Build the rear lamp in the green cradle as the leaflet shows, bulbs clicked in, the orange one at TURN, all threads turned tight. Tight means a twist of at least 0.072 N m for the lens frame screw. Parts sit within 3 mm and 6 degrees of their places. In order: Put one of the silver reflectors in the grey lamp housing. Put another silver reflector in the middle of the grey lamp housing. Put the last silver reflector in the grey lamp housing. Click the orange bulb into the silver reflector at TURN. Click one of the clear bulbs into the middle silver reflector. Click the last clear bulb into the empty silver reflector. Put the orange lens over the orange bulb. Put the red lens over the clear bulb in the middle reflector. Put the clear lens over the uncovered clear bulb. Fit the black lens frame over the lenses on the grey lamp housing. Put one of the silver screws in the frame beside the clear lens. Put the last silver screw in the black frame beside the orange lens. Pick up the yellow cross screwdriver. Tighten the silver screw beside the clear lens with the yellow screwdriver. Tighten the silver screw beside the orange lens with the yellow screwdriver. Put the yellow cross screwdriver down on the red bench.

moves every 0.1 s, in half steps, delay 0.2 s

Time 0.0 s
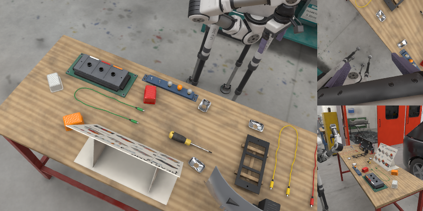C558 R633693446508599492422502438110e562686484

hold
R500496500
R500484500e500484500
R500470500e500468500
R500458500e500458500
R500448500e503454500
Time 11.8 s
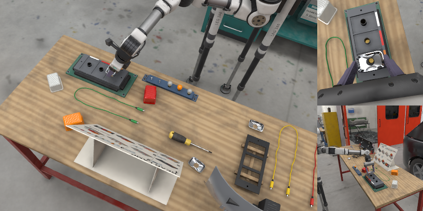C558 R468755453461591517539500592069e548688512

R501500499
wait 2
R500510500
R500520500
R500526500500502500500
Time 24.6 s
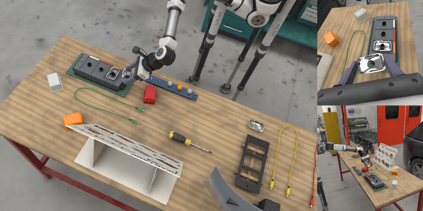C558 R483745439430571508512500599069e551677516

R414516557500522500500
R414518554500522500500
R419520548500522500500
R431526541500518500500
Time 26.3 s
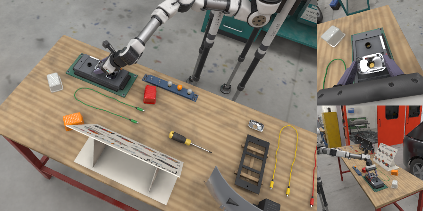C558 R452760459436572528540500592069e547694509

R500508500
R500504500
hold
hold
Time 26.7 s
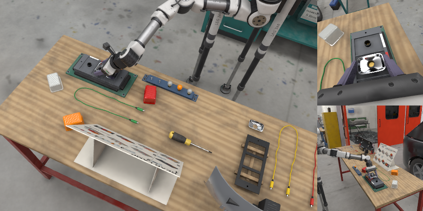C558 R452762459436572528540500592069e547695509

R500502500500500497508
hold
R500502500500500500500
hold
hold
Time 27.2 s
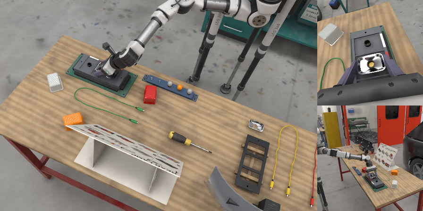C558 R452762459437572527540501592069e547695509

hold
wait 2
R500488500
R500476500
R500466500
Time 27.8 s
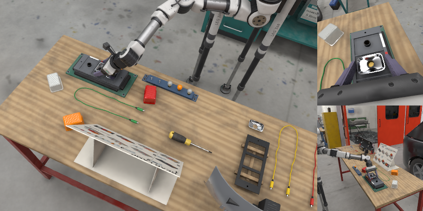C558 R452762459436572527540501592077e547695509

R500466500
R499464501
R499466501
R500466500
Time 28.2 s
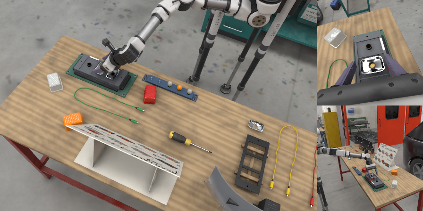C558 R452755459436572527540501592077e547692510

R500468500
R500480500
R500494500
hold
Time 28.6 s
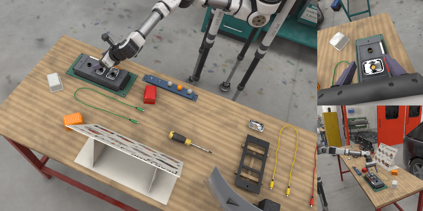C558 R452748459436572527540501592077e548688510

hold
B500499500
B499497500
B498494500
B498490500
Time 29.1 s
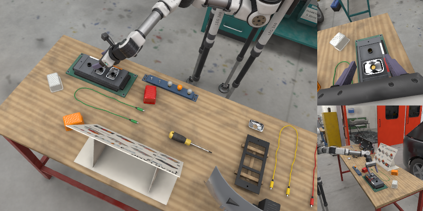C558 R452747459436572528540501592077e547688510

B497486500
B496483500
B495480500
B494477500
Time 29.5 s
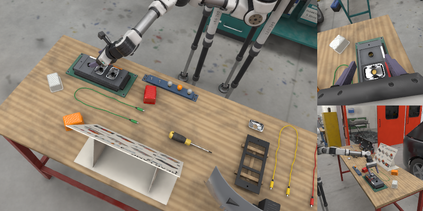C558 R447748461436572528540501592077e544688512

B493474500
B493472500
B493469500
B492467500
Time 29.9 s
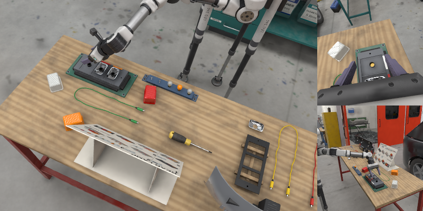C558 R438748466436572528540501592077e535688516

B491464500
B491462499
B490461499
B490459500
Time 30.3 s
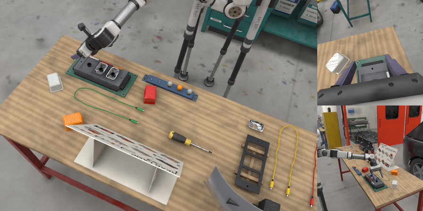C558 R422747474436572528540501592077e517688525

B490458500
B489457500
B489456500
B489455500
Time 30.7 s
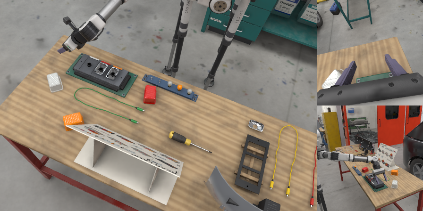C558 R407748481436572528540501591077e505688531

B489455500
B489455500
B489455500
B489456500
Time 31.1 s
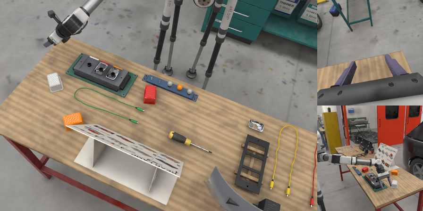C558 R386748491436572528540501591077e482688542

B489456500
B490457500
B490459499
B490461499
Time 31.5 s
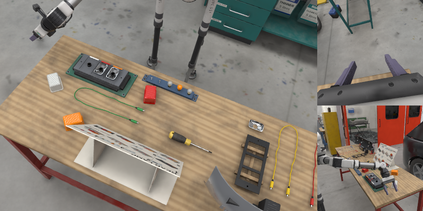C558 R371748498436572528540501591077e469688548

B491462500
B491464500
B492466500
B492469500
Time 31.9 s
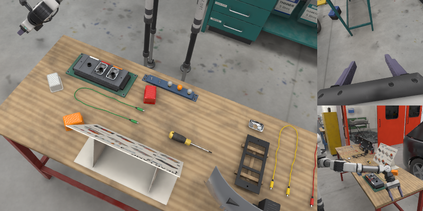C558 R355747506436572528540501591077e452688556

B493472500
B494474500
B495477500
B495480500
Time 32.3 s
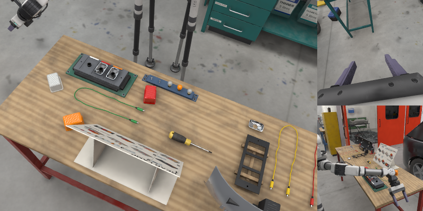C558 R342748512436572528541501591077e439688562

B495483500
B496486500
B498490500
B499493500
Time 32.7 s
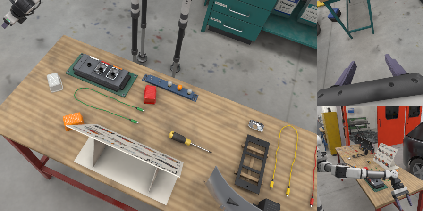C558 R335748516436572528540501591077e431688566

hold
hold
hold
hold
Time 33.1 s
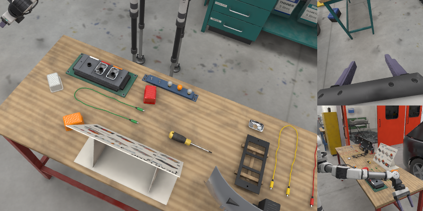C558 R332748517436572528540501591077e428688567

hold
hold
hold
B500501500
B501506500
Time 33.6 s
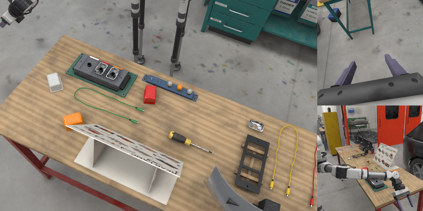C558 R332748517436572528540501591077e428688567

B502516500
B504525500
B505530500
B505531501
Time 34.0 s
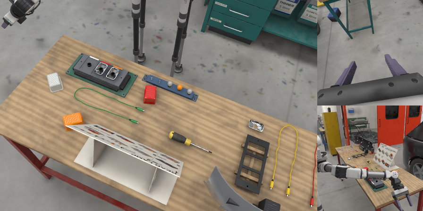C558 R336748515437572528541501591077e431688566

B504528501
B503520500
B501510500
hold
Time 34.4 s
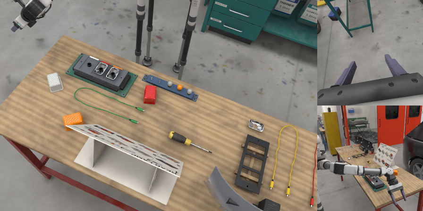C558 R349747510436572528540501592077e443688561

hold
hold
hold
hold
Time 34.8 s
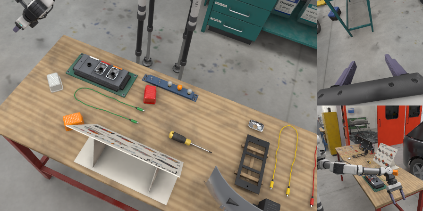C558 R350748510436572528540501591077e446688561

hold
R508500494500496500486
R520498486500492500500
R538496475500488500500
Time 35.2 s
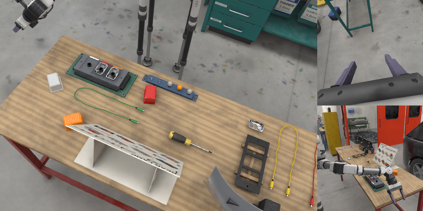C558 R350748510436572527540501592077e446688561

R555496466499482499500
R573498455500474497500
R586496446501470499500
R593494441500468500500
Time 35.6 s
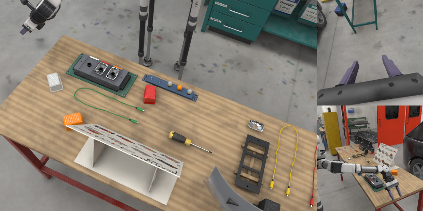C558 R360747504434572520529501596063e447684565

R594496440500468497500
R594496440500468497500
R594496440500468497500
R594496440500468497500
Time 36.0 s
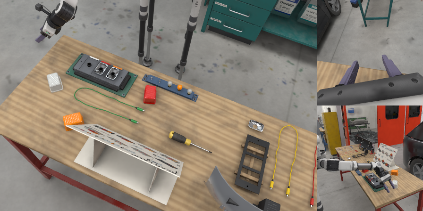C558 R383746489431573502502500600063e449678571

R596496438500466497500
R594496440500466497500e504484493
R596496441500468497500e498502493
R596494441500468497500e493522493
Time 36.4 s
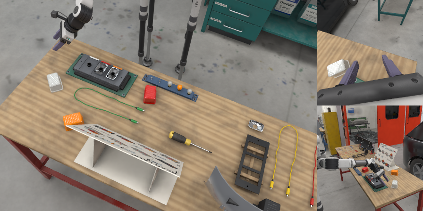C558 R401745478434574487481500598063e450676572

R597496442501468499500e492518488
R598498445501468499500e496502480
R599498446500468497500e497498476
R601500448500466497500e497498473
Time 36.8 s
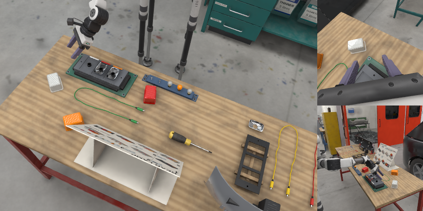C558 R425744464441575470455500589063e449677568

R602500449500466500500e498498466
R602502452500468500500e498498463
R604502453501468499500
R604502456501468499500
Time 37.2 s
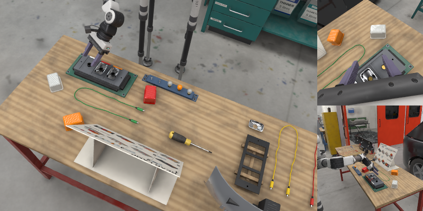C558 R444744454449575458437500577063e448677563

R605504457501468499500
R607502456501466499500e503500446
R605502455501466499500e505498443
R605502457501468499500e505504440
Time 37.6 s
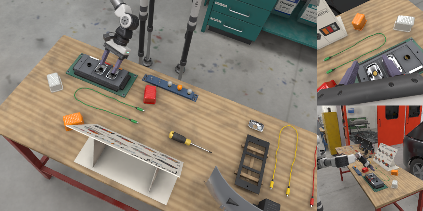C558 R467745444461576448420500560063e448678553

R605504457501468499500e508506437
R605504457501468499500e511506434
R605504457501468499500e515504433
R607502459501466499500e519506431
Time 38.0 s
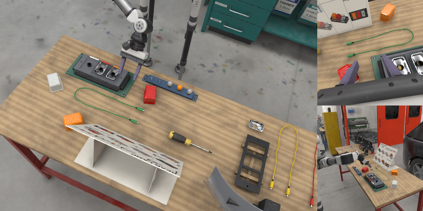C558 R490745435475577441408500538063e449678540

R607502459501466499500e523508429
R605502457500468500500e526506429
R605502460500468500500e532506429
R605502460501468499500e535508432
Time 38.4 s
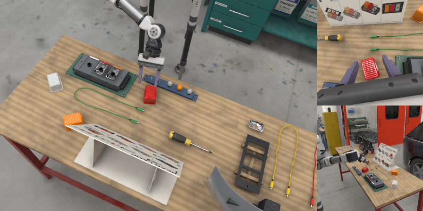C558 R514746426491577437401500514063e454679524

R607504462501466499500e536512433
R607506464501466501500e542510433
R607506467501468501500e547510432
R609506469501468499500e549512436
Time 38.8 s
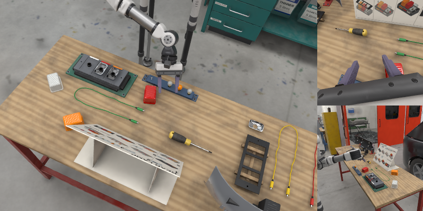C558 R537746417507578438401500489063e461681509

R607506470501468499500
R608508473500468500500
R609508474500466500500
R609510474501466501500
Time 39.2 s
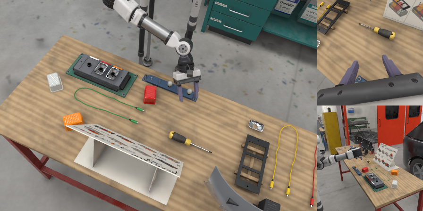C558 R564748410523579443407500463063e475684491

R608510476501468501500
R609510477500468500500
R609510477501468499500
R608510479500468500500
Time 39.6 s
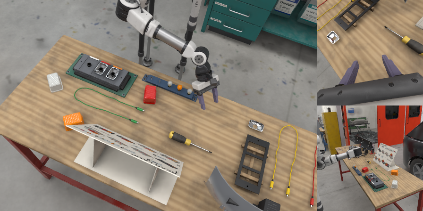C558 R588750404535580451419499441063e490689479

R608510479500468500500
R608508479501468501500
R608508479501468501500
R608510479500466500500
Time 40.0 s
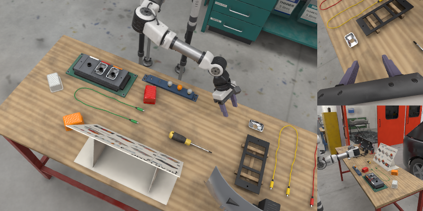C558 R608752400545580460433500425063e504694472

R605512476500468500500
R591518479499472501500
R576524485499478501500
R545530489
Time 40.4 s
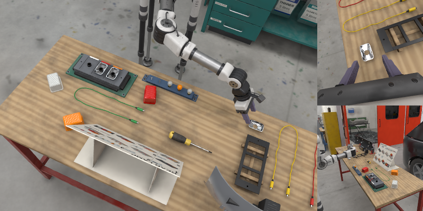C558 R634755395553581474456500410063e532704466

R521530495500496500500
R505518497
hold
R499500499
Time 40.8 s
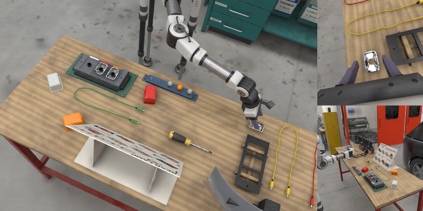C558 R640761393554581477461500408063e541707467

hold
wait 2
R501516501499502499500
R504534501499502499497
R508544500
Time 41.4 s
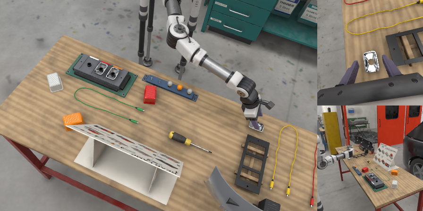C558 R640761393554581477461500408063e541708467

R510542498
R507534498500500500497
R504522498
R501510499500500500497
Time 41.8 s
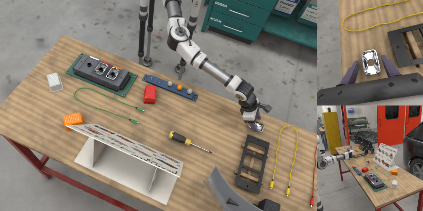C558 R642770393554581476460500408057e544713467

hold
hold
R500500500500500500497
hold
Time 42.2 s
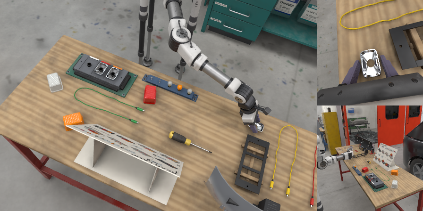C558 R642772393554581476460500408054e544714468

R500500500500500500497
hold
R500500500500500500497
hold
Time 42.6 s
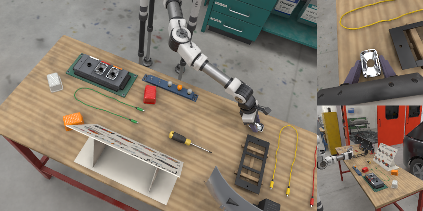C558 R642772393554581476460500408048e544714468

R500500500500500500497
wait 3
R496484502500502500500
R488468505500504500500
R460464512500510500500
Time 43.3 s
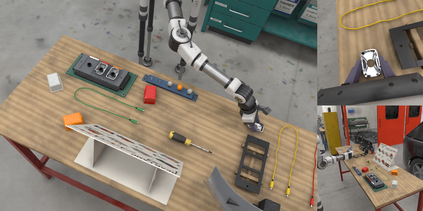C558 R642772393554581476460500408045e544714468

R429472522500516500500
R405478531500520500500
R399480535500522500500
R396480535500522500500
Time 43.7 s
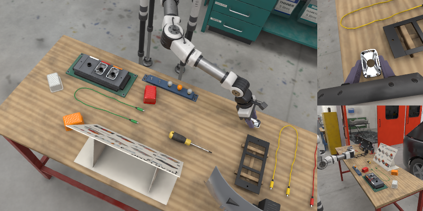C558 R631765396552581471452500413045e525706467

R397480534501522499500
R396482535503524500500
R396482535501524501500
R396482535500522500500
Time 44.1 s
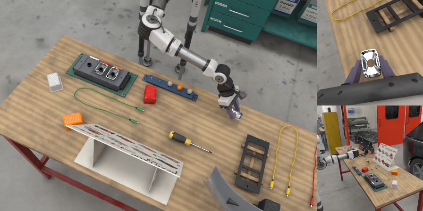C558 R612762403547580464439500421045e507699471

R397484534500522500500e420464547
R396484533501524501500
R394486534501524501500
R396488535500524500500
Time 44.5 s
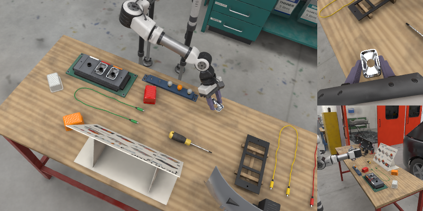C558 R586757412539580455425500434045e484690483

R396488535500522500500
R396488535500522500500
R396490535500524500500
R396492535501524501500e445480577
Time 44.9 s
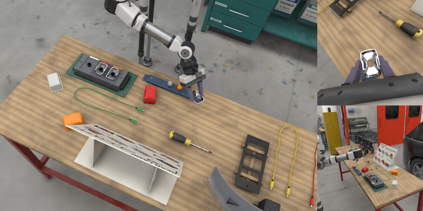C558 R566755419532580450416500446045e472687494

R393492536501522501500e452476581
R394492537500522500500e451484588
R394492537500524500500e458488589
R396492535500524500500e465484590
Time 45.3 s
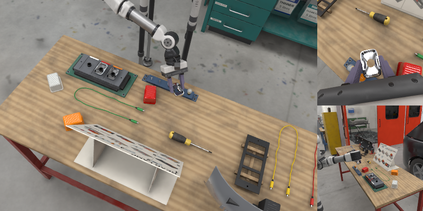C558 R540753428521581445407500464045e456683516

R396492535500522500500
R397492537501522499500
R394494537501524501500
R394496537501524501500e488488586
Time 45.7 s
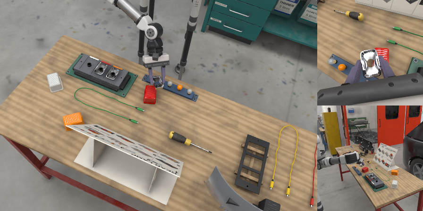C558 R520751435513580442402500479045e451681531

R394498537500524500500e492488587
R394500537500524500500e496488585
R394500537500522500500
R394500537501522501500
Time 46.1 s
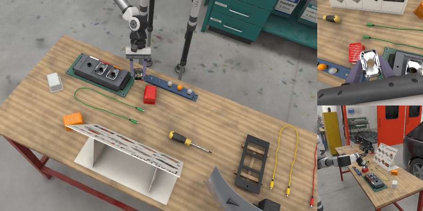C558 R494750444501580441400500499045e448678555

R393500538501524501500
R395502540500524500500
R396504538500524500500e509498559
R394502537500524500500e511494550
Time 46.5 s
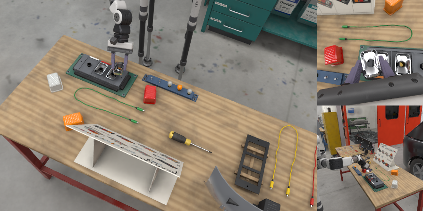C558 R474750451492581442401500514045e448678567

R396502538500522500500e511498545
R402508538500522500500e509504538
R414514533501520501500
R444522520501512501500
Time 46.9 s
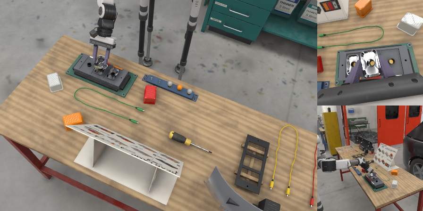C558 R448751461481581444405500533045e451678581

R476528508
R494520500
hold
R500500500
